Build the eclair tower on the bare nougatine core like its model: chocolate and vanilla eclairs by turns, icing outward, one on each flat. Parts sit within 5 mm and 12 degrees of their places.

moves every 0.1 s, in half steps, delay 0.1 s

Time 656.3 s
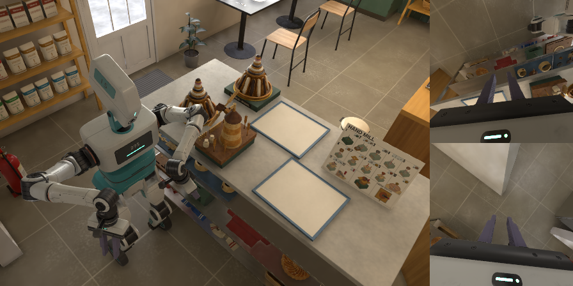C546 R411788388493597475404500528032e344741432 L486808468529594519445500583032e485743530

B448500490
B452500491
B457500491
B462501492
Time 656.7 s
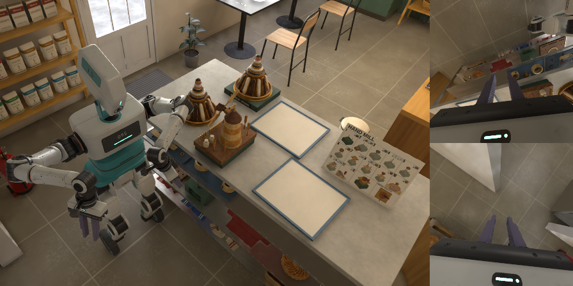C546 R391788404492597475405500531032e326741449 L469808482529594518447500585032e470743543

B467501493
B472500495
B478500496
B484500497
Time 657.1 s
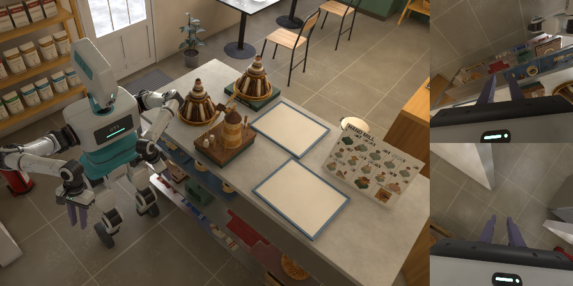C546 R379788415492597475406500533032e316741459 L458808491530594517449500586032e461743551

B490500498
hold
B497500505
B494500514
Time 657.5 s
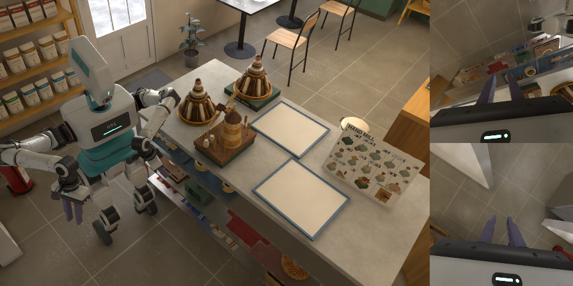C546 R376788417492597475406500533032e314741461 L455808493530594517449500586032e460743553

B489500525
R502496504 L500498504 B485499536
B480499546
R503500501 L501500502500498500500 B476499555
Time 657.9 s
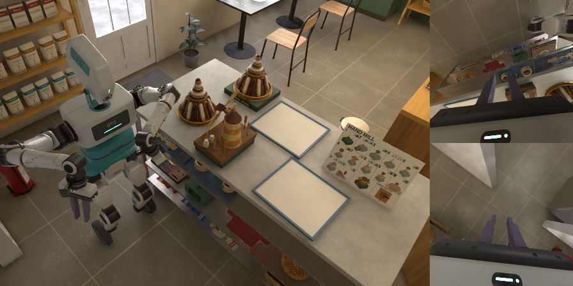C546 R386788422494597475403500525032e322741461 L459808505528594520442500582032e457743568

B473499562
B471498568
B469498573
R500500500 L500500500 B468498577
